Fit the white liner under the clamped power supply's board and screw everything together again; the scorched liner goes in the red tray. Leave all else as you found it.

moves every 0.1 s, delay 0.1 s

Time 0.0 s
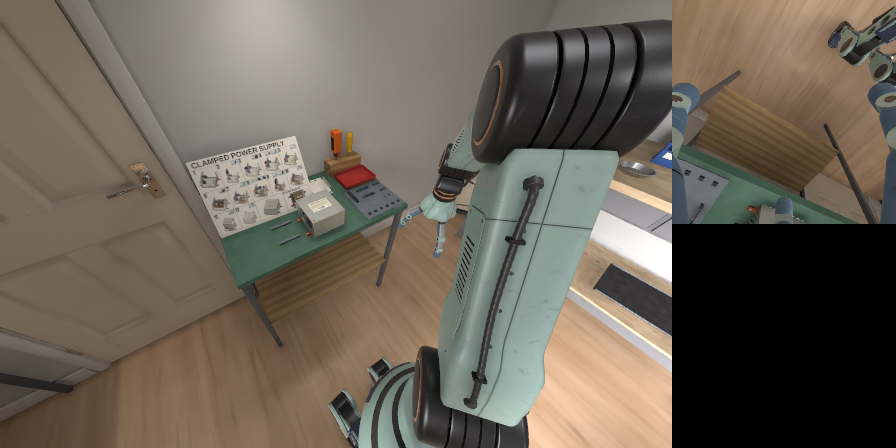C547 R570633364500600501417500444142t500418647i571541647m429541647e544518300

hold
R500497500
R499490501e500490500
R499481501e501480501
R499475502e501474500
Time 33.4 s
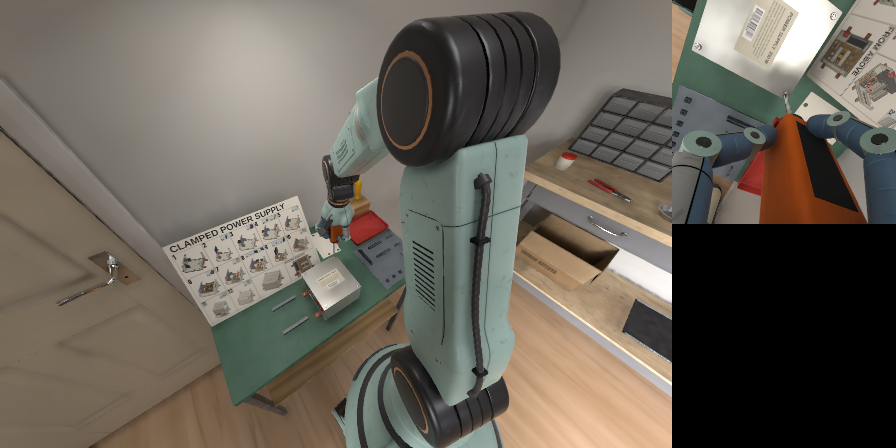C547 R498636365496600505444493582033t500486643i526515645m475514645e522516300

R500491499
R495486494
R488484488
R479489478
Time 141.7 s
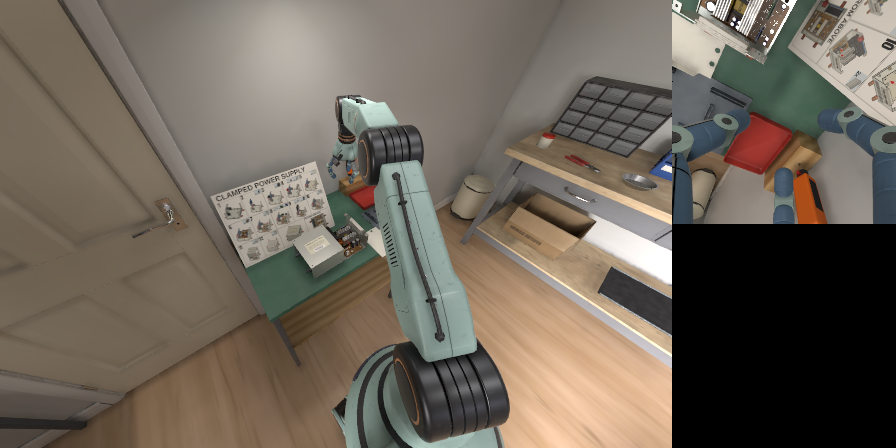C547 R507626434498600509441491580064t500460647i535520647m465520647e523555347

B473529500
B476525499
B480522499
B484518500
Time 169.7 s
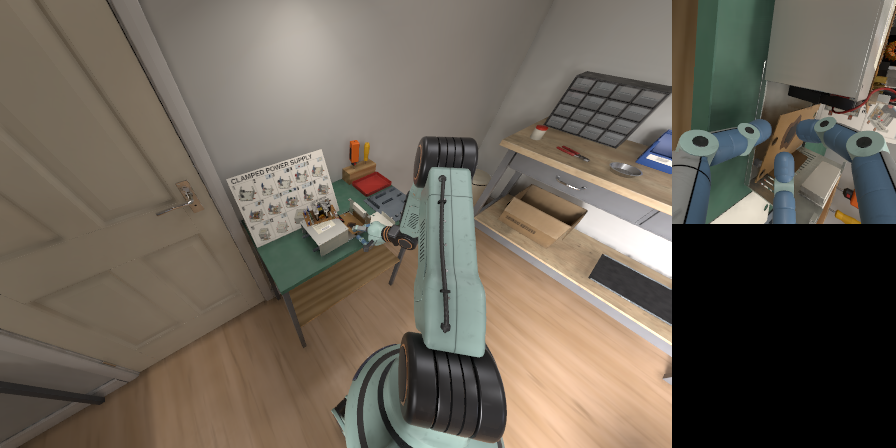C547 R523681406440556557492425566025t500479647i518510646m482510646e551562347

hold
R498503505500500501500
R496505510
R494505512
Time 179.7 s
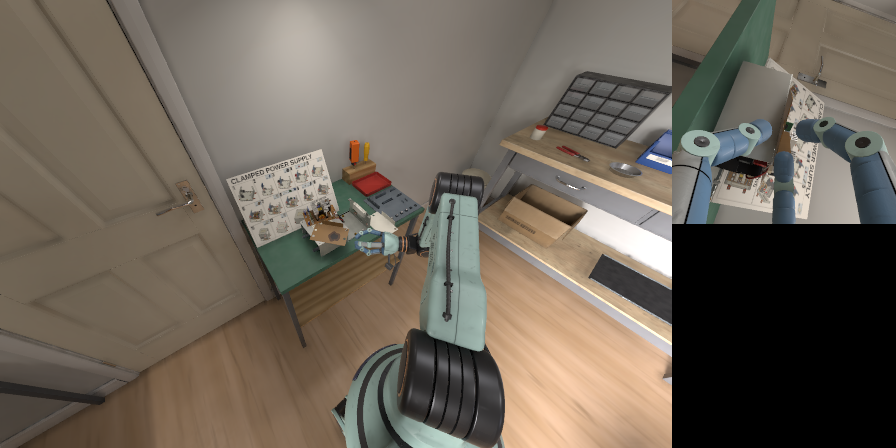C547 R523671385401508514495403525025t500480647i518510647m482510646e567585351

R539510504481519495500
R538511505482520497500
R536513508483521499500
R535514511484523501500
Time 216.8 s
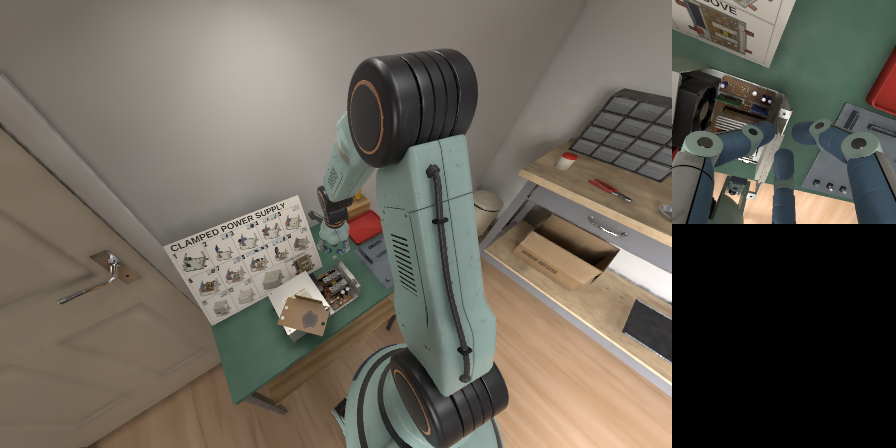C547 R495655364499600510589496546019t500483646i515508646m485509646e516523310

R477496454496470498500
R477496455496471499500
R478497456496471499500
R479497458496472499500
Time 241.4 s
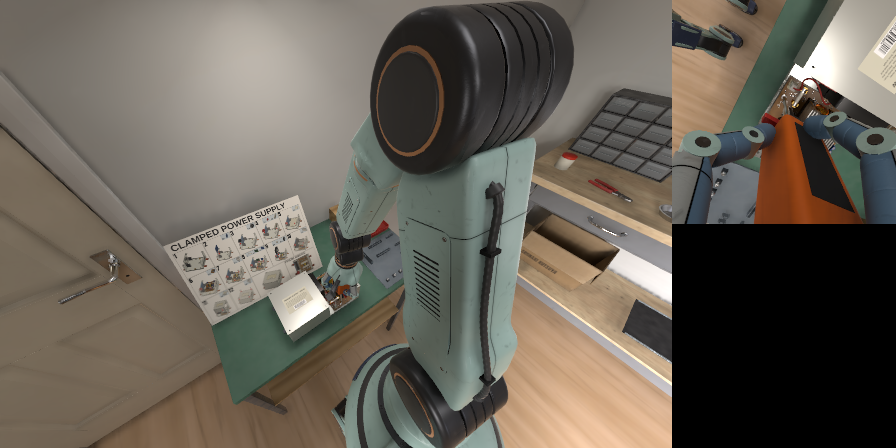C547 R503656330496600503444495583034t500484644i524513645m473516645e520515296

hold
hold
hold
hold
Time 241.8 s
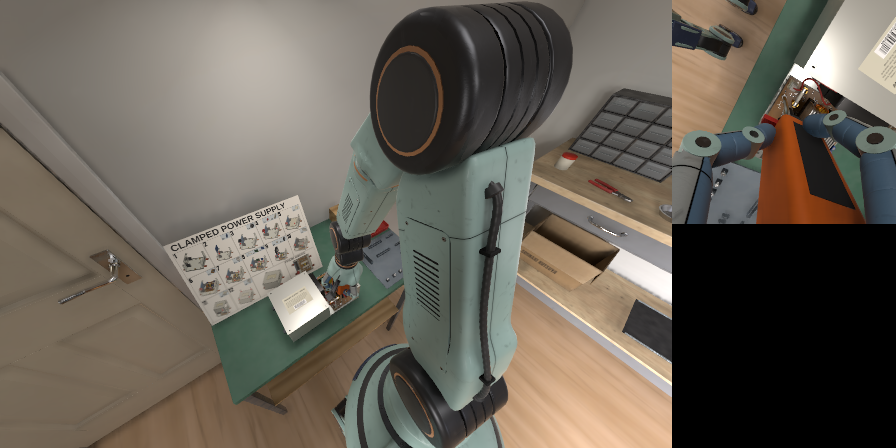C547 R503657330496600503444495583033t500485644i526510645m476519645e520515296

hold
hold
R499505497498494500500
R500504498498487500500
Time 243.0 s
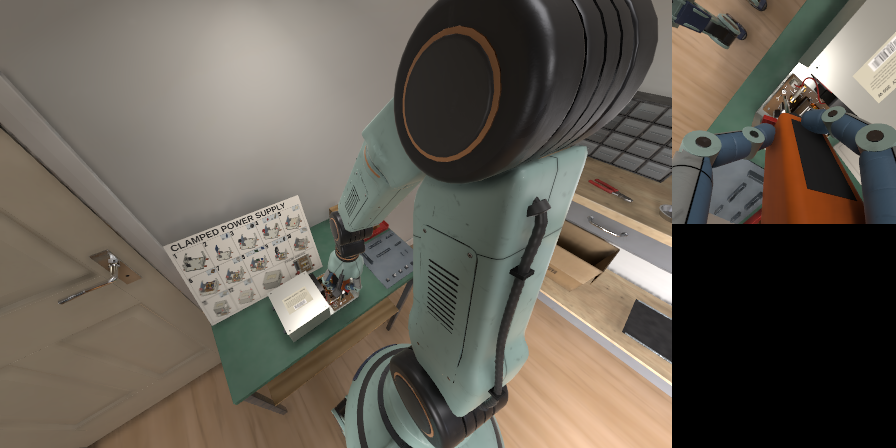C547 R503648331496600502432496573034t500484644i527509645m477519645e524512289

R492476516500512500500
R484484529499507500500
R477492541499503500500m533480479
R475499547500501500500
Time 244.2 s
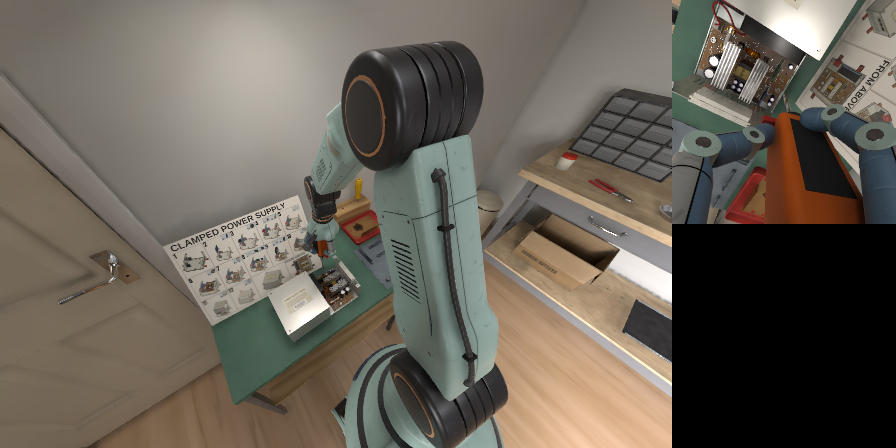C547 R488648361497600502444497583034t500485644i529507645m479521645e515522307

R507507496501500502500
R513513493502500503500
R510511495
R503506498
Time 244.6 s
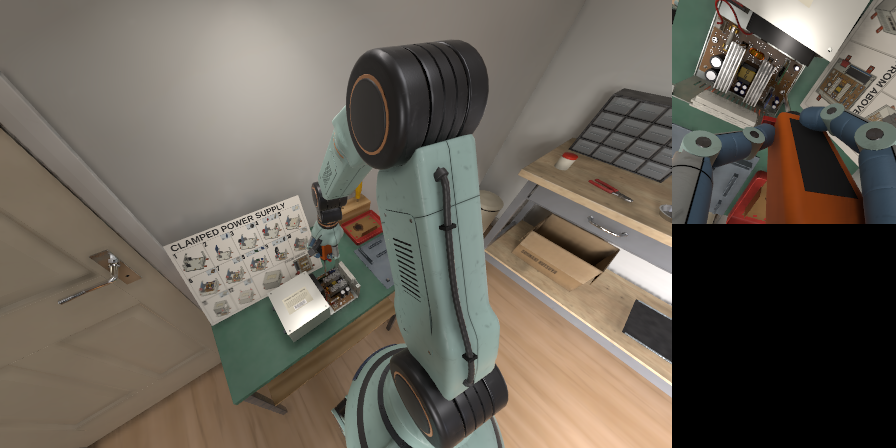C547 R491652359494600503445494583034t500485644i529506645m480522645e516521307

hold
hold
hold
R501502499
R501504499
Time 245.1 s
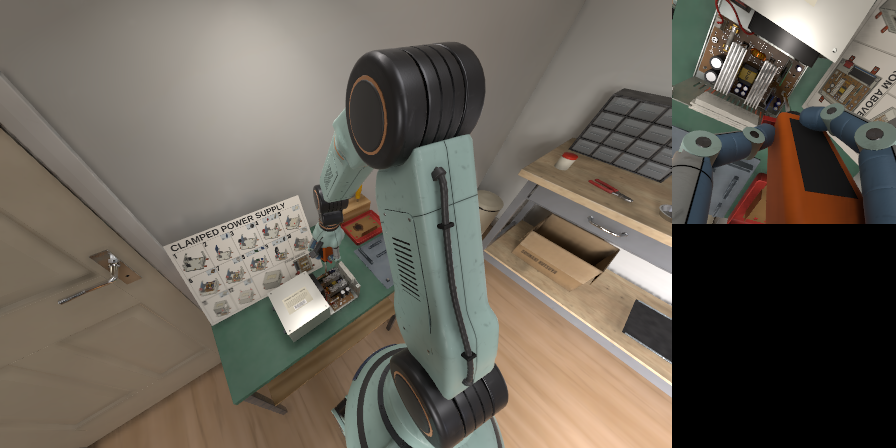C547 R491653359494600504444494583034t500485644i529506645m480522645e516522308

R501504500
R501504500
R500504500
R500506500
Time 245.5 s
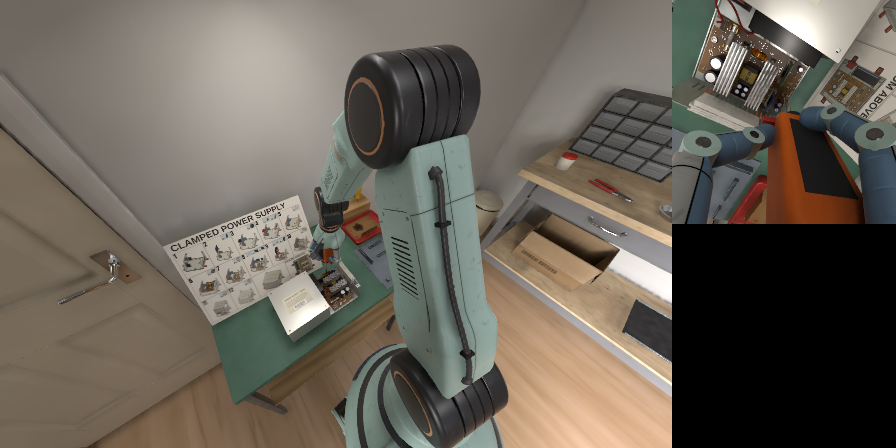C547 R491655359494600504444494583034t500485644i529506645m480522645e515523309

R500508500
R500510499
Rt500523486i458488476m528472479
hold
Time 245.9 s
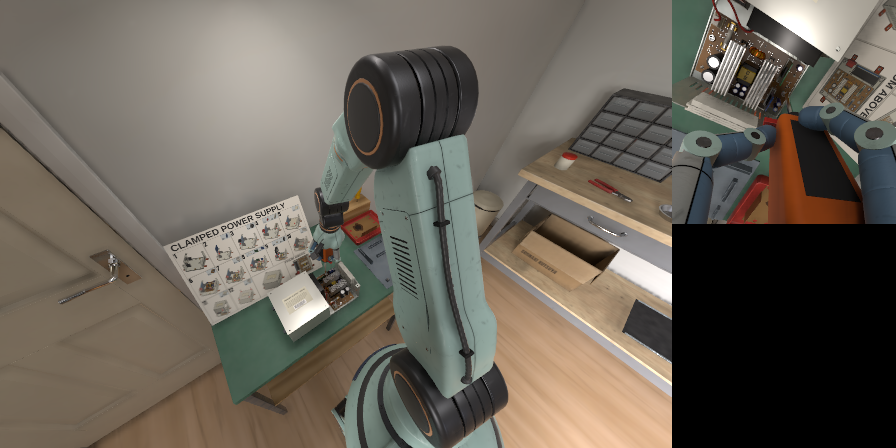C547 R491655360494600505445492583033t500486643i529505645m480524645e515523310

hold
hold
hold
hold
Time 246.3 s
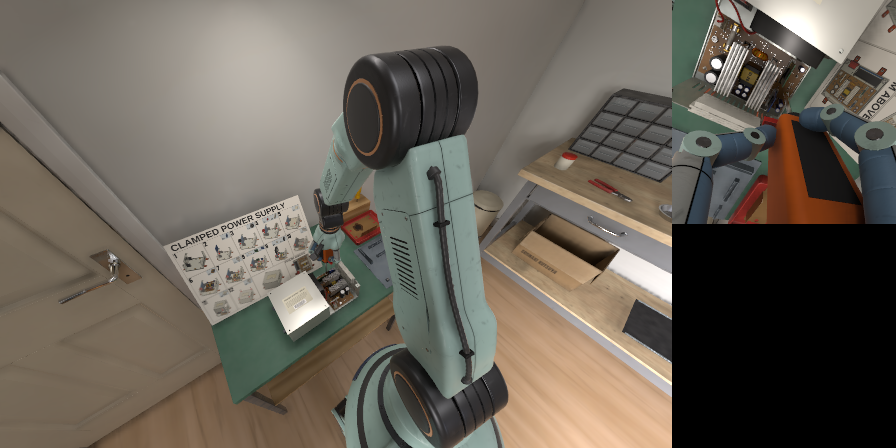C547 R491655359494600504444493583033t500486643i528506645m479522645e515523310

hold
R499509499
hold
hold
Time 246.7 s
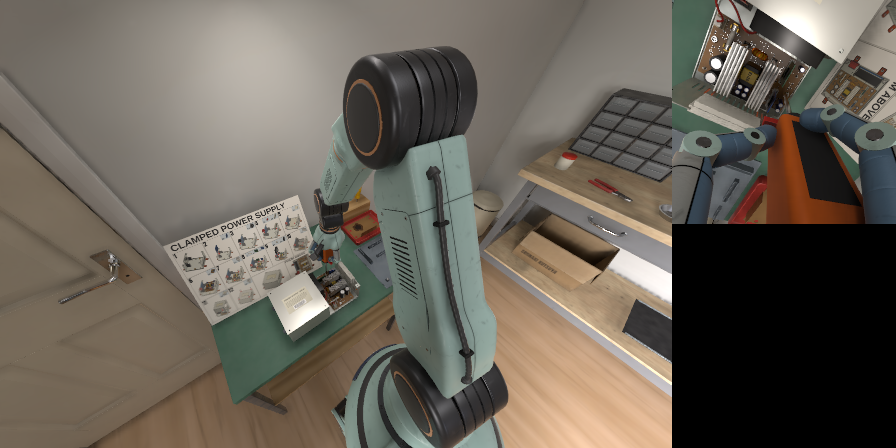C547 R491656359494600504444493583033t500486643i528507645m479521645e515523310

hold
hold
R498509500
hold
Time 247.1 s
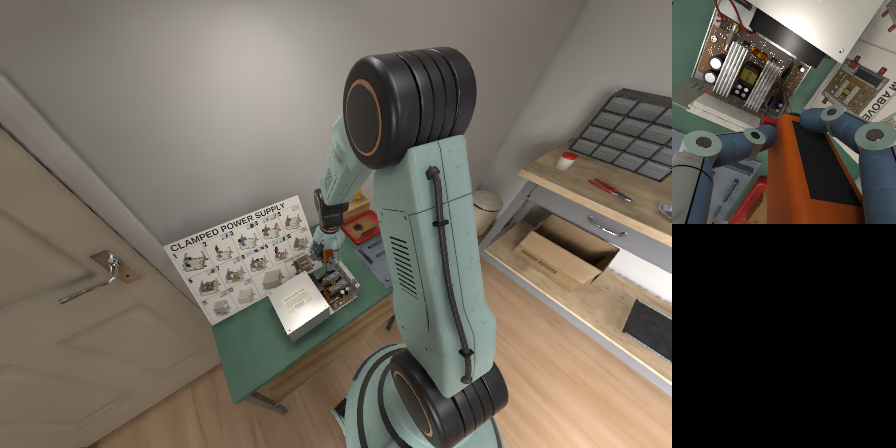C547 R491656359494600504444493583033t500486643i528507645m478521645e515523310

hold
hold
R498509500
hold
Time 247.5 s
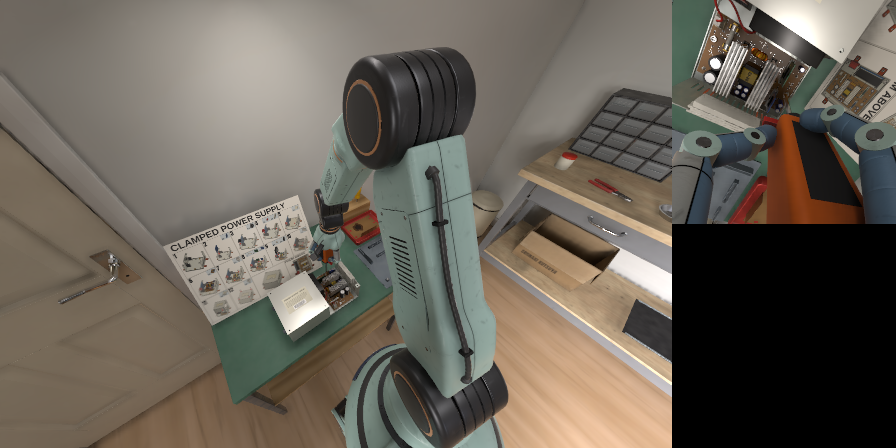C547 R491656359494600504444493583033t500486643i528507645m478521645e515523310

R501509500
hold
hold
hold
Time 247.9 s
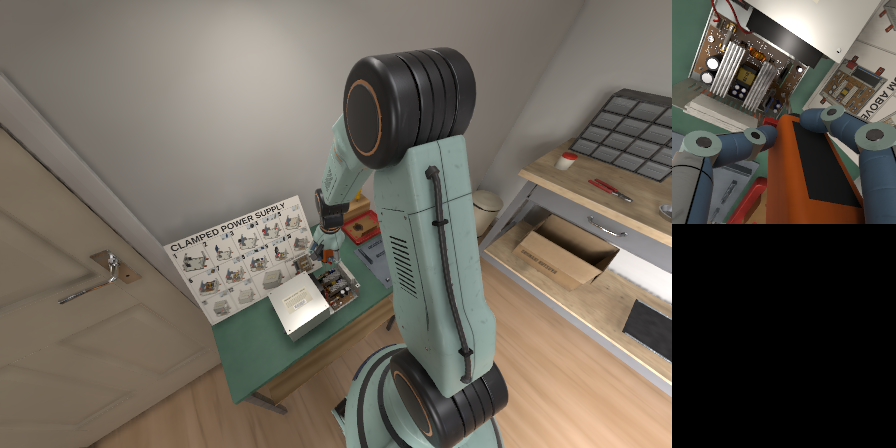C547 R491656359493600504444492583033t500486643i528507645m478521645e515523310

hold
hold
hold
hold
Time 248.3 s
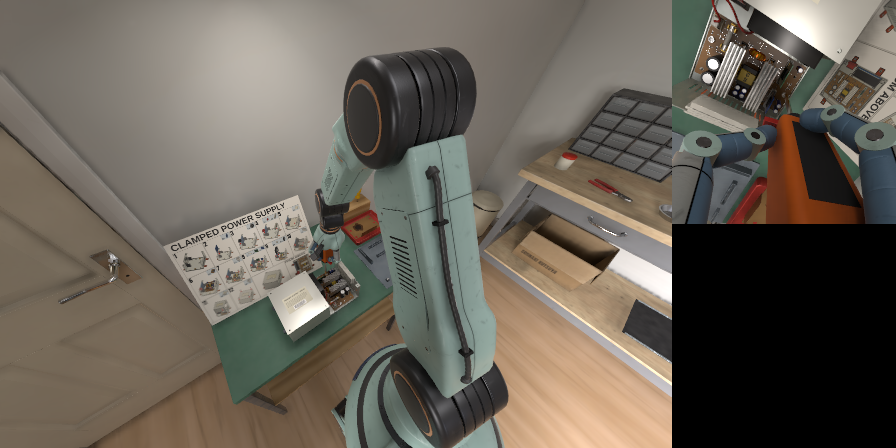C547 R491656359493600504444492583033t500486643i528507645m478521645e515523310

hold
hold
hold
R500508500
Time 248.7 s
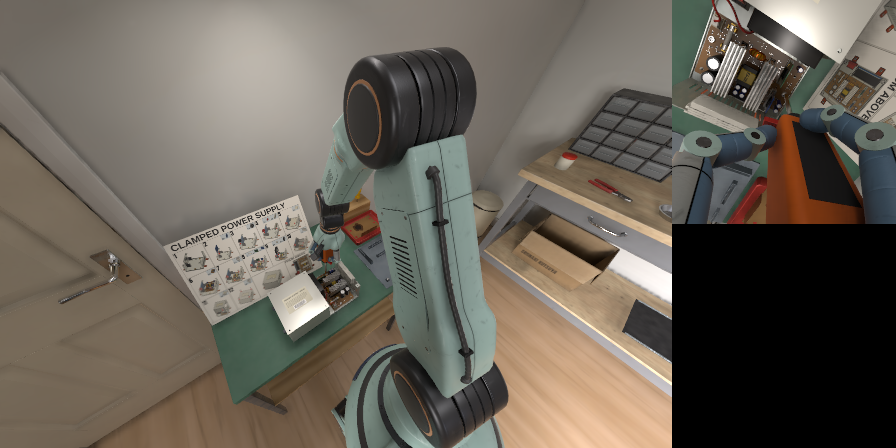C547 R491656359493600504444493583033t500486643i528507645m478521645e515523310

hold
hold
hold
hold
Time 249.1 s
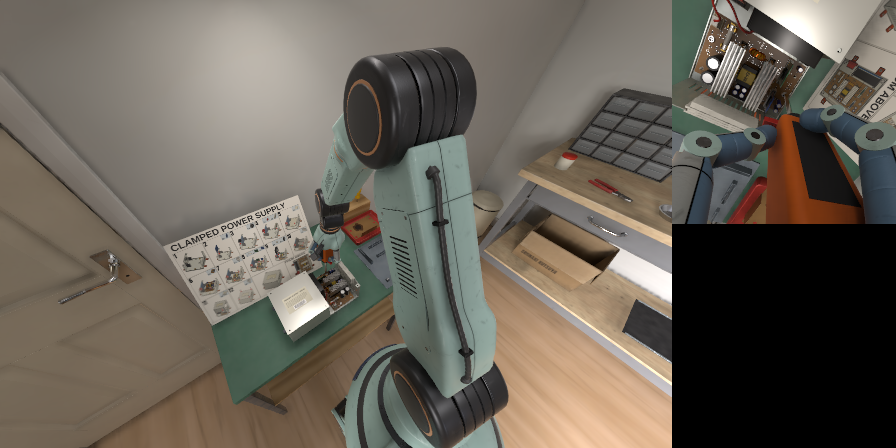C547 R491656359493600504444493583033t500486643i528507645m478521645e515523310

hold
hold
hold
hold
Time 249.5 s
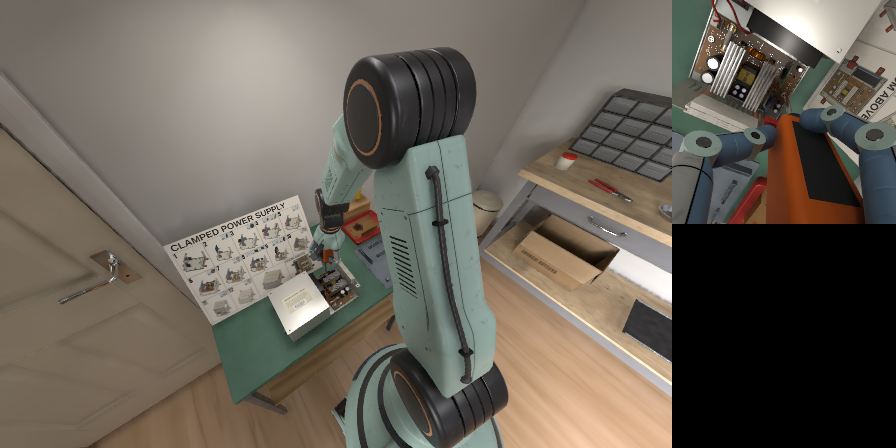C547 R491656359493600504444493583033t500486643i528507645m478521645e515523310

R500507500
hold
hold
hold
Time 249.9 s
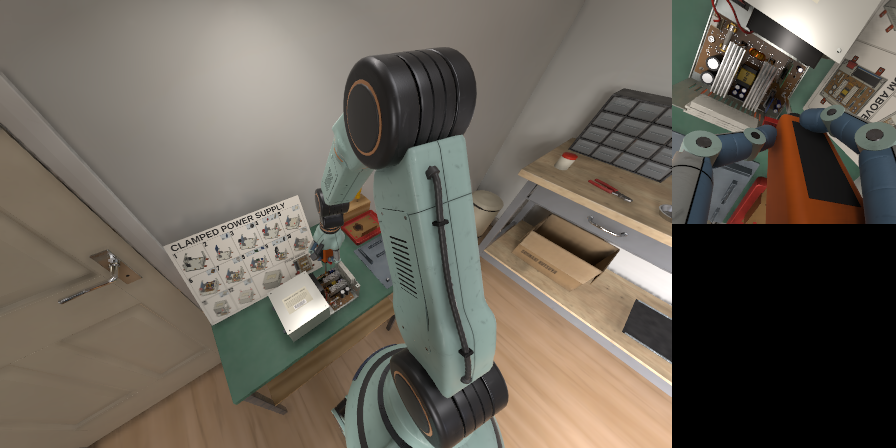C547 R491656359493600504444493583033t500486643i528507645m478521645e515523310

R500503499
R500499499
R500495500
R500491500
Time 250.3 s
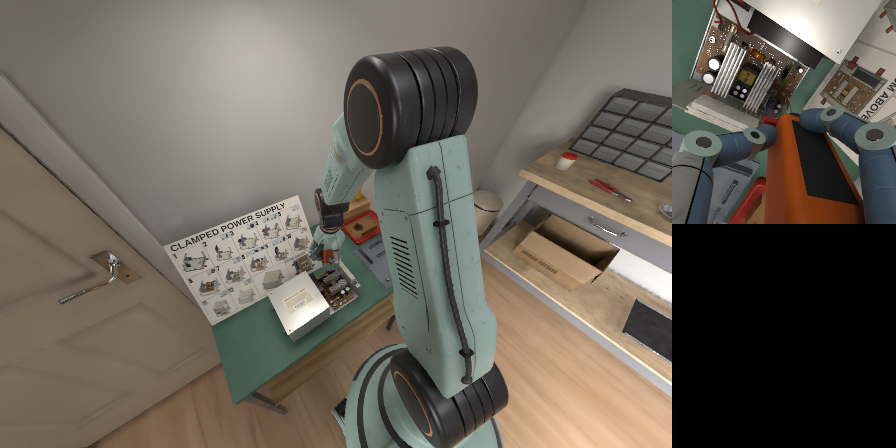C547 R491656359494600504444493583033t500486643i528507645m478520645e515523310

R500489500
R501490500
R501493500
hold
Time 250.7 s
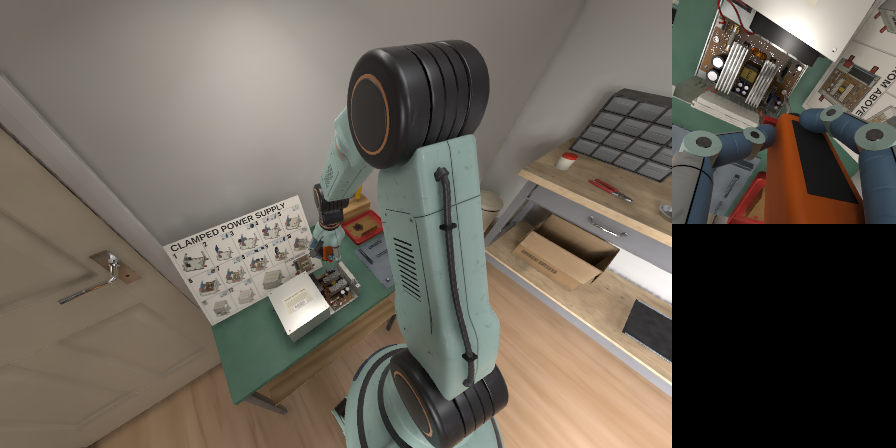C547 R491652359494600504444494583033t500485644i528507645m478520645e516521307

hold
hold
R499503499500500499500
R498505499
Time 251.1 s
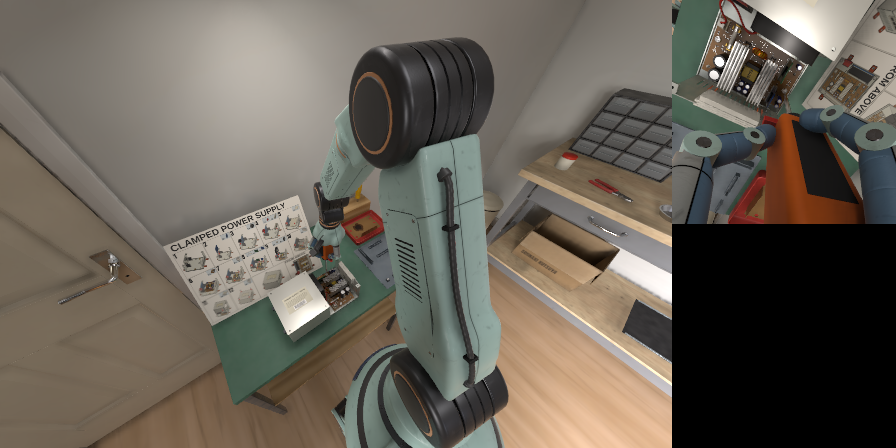C547 R491651359494600504444494583033t500485644i528507645m478520645e516521307

R498506500500500499500t500524485i460485476m531476479
R499505500
hold
hold
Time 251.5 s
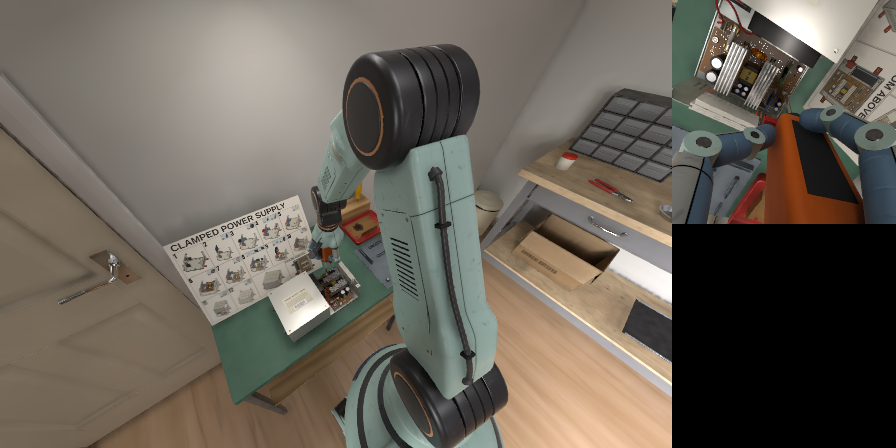C547 R491654359496600503444495583033t500485644i528507645m478520645e515522308

hold
R501502499
R501504499
R501505500
R501504500
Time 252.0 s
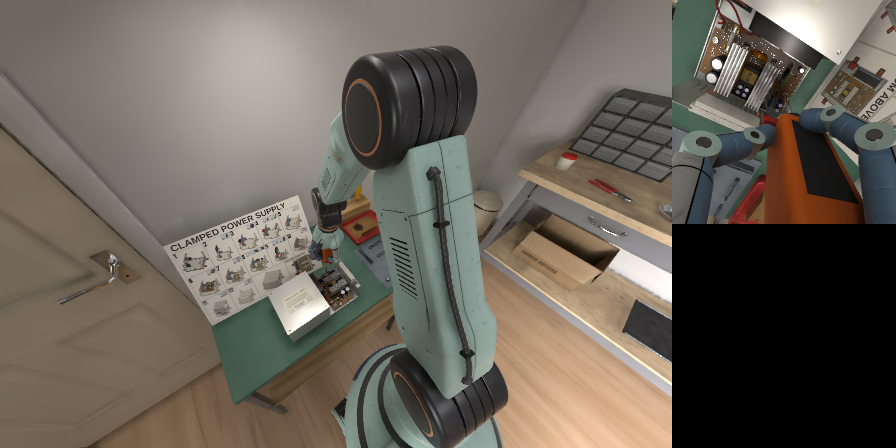C547 R491655358496600503444495583033t500485644i528507645m478520645e515523309

R500503500
R500504499
R500506499
R500507499
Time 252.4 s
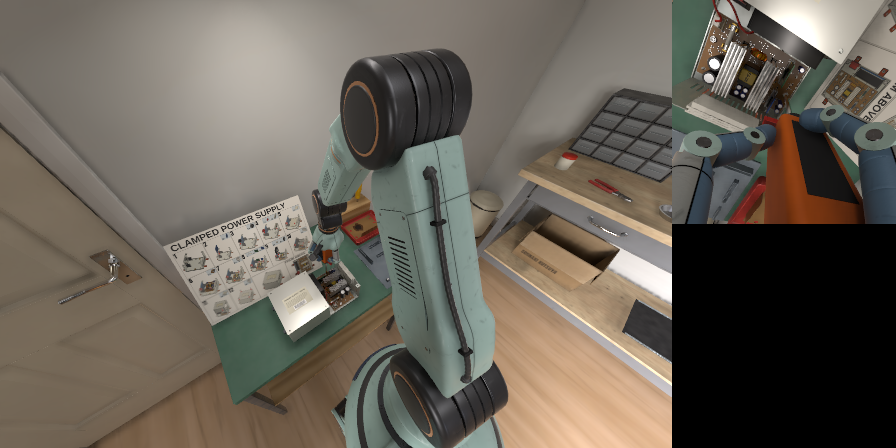C547 R491656359495600504444494583033t500486643i528507645m478521645e514523310

R500507500
hold
R500507499i459487476m529473479
hold
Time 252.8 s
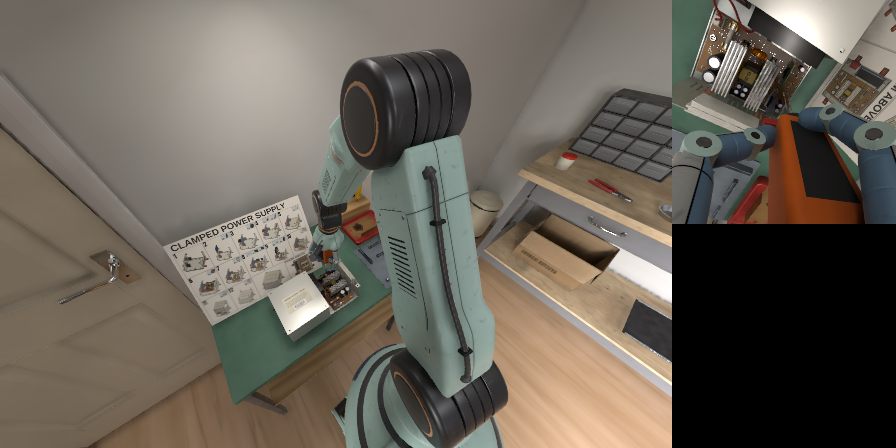C547 R491657359495600504444494583033t500486643i528505645m480523645e514524311

hold
R499508499
hold
hold
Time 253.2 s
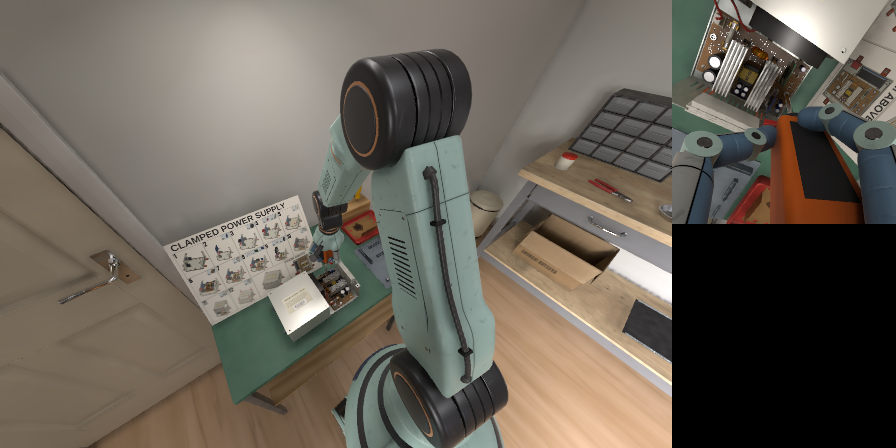C547 R491657359496600505443493582032t500487643i528505644m480523645e514524310

hold
hold
hold
hold
hold
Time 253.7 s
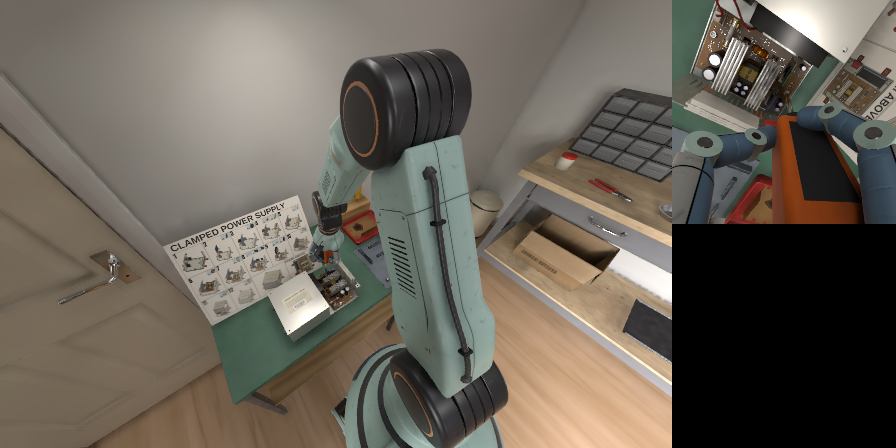C547 R491657359496600505443493582032t500487643i528504644m481524644e514524310

hold
R499506499498494501500
R500505500498487501500
R500503500498486500500
R500501500498487500500t500522486i460487476m529474479
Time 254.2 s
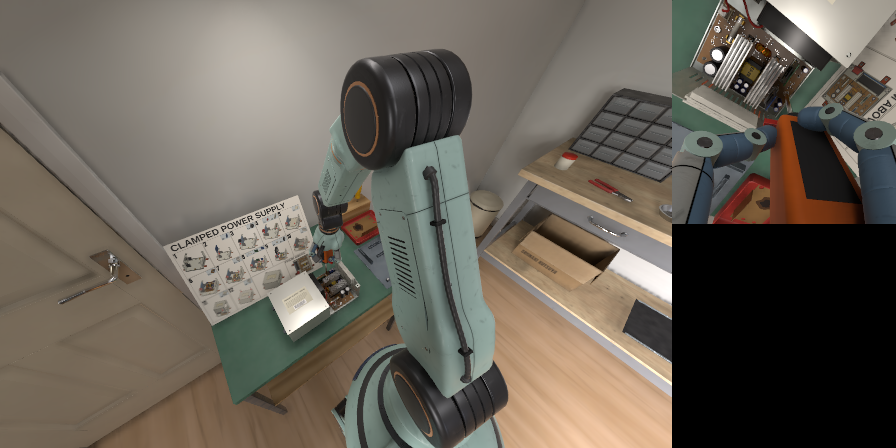C547 R491657359495600505435493575032t500487643i528505644m480522645e514524311

R500496500
R500489500i461485476m531477478
R500476500500504501500
R500465501500509500500
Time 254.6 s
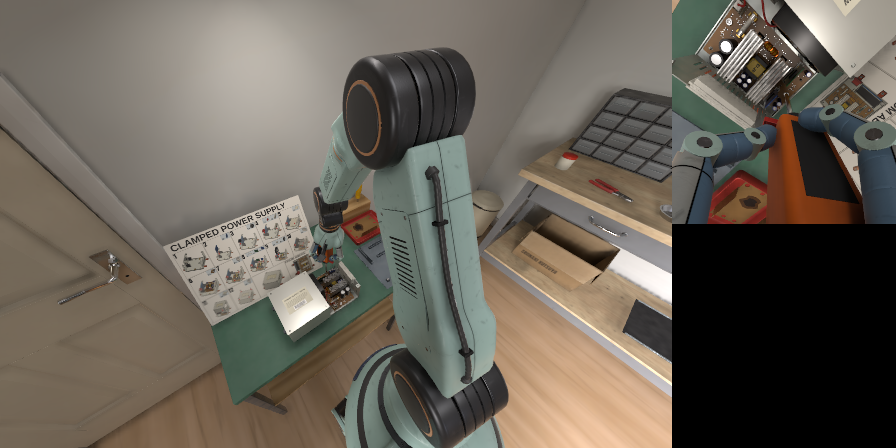C547 R491655359495600503426495567032t500486643i528506645m479521645e515523309

R501454504499514500500
R502449511499516500500t500523485m531478479
R507466531
R512489552
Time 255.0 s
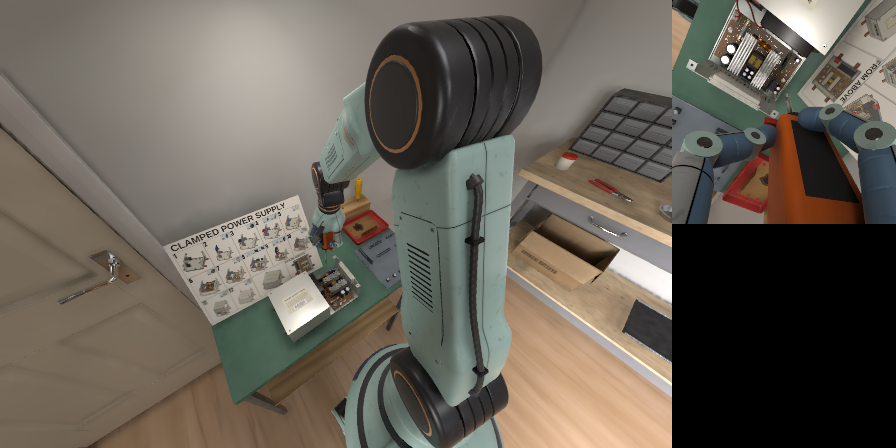C547 R492636362495600503440495580032t500486643i528505645m479522645e520516299

R514501563500498500500
R514503565
R514503562501498500500i461485476m531478479
R514503562501497500500
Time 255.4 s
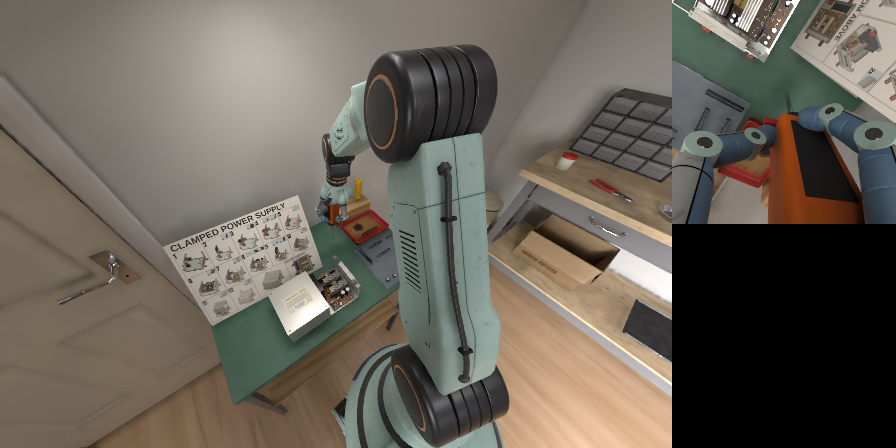C547 R498634386495600502440495580032t500486643i528505645m480522645e520524314

R514503563501497500500
R513503563501498500500
R513503562501498500500
R513502559501498500500
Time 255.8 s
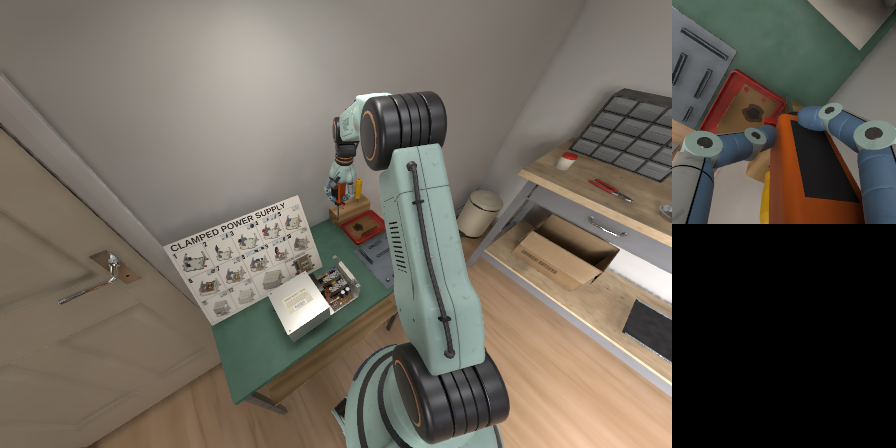C547 R504635414495600502437496578032t500486643i529505645m480523645e522541333

R511502550502498500500
R509502539502498500500i461485476m531479479
R504501521
R501500507
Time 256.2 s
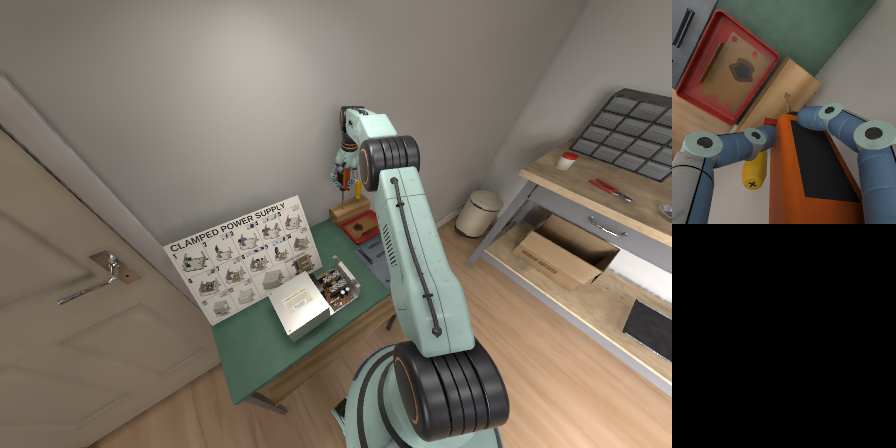C547 R509636435495600502435496576032t500486643i529504645m480523645e524565348

hold
hold
R500505498503500500500
R500512496504500500500
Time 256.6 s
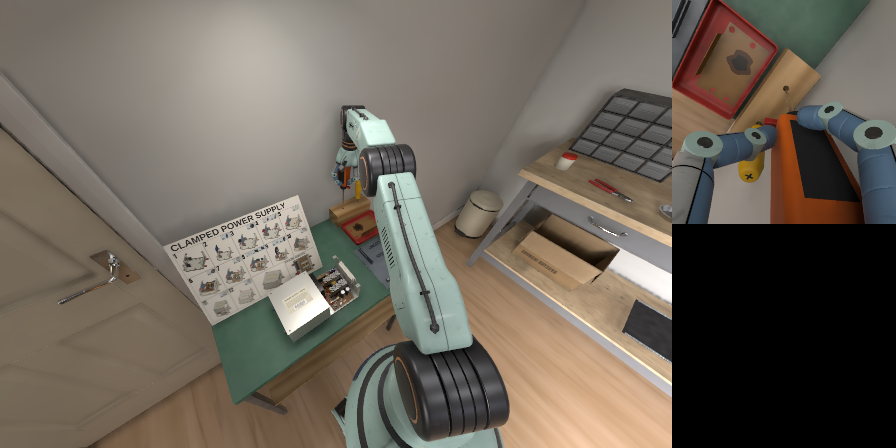C547 R509636437495600503435495576032t500487643i529504644m481523645e524567350

R500513496503500500500
R500513498
R500508500
hold
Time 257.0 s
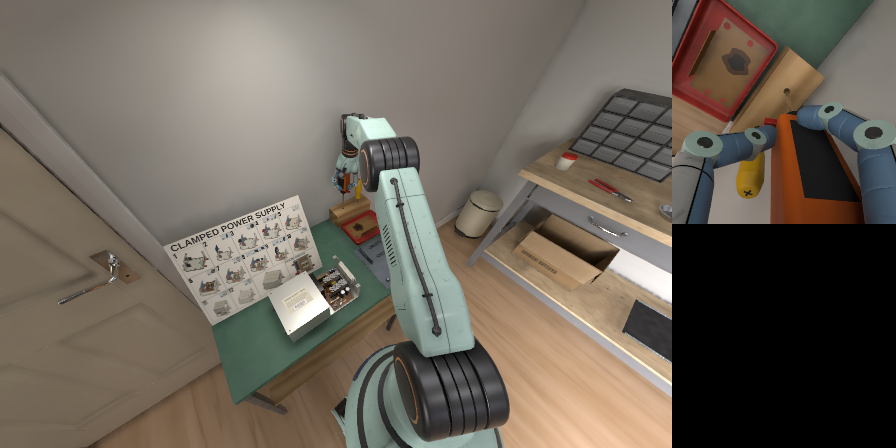C547 R509642436496600507435492576032t500487643i529504644m481524645e524563348

hold
hold
R500510499
R500521499
